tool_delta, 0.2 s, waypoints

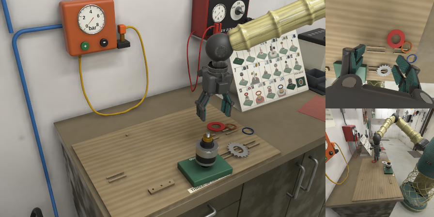R 178 540 892, 1 100 -3, 95 0 31, 81. Camera 654, 0 51 86, 100 -1 0

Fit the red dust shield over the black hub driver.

R520512516500500483500
